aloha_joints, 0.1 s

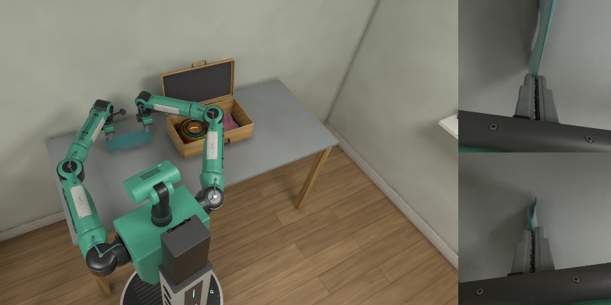R joints 118 36 -115 81 -66 86 -39, 672 -257 925, 0 1 -100, -98 22 0, 3. L joints 103 -4 -91 44 100 -97 -53, 718 -69 925, 0 -1 -100, -98 21 0, 3. Torso joints 439. Base. Camera -577 311 2293, 48 -46 -75, -60 -79 11
[1.791, -0.078, -1.593, 0.772, 1.752, -1.690, -0.926, 0.02, 2.068, 0.637, -2.014, 1.413, -1.160, 1.503, -0.674, 0.02, 0.439, 0.000, 0.000, 0.000]

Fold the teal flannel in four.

[1.784, -0.024, -1.586, 0.898, 1.750, -1.679, -0.855, 0.04, 2.075, 0.666, -2.016, 1.487, -1.170, 1.488, -0.631, 0.04, 0.439, 0.000, 0.000, 0.000]
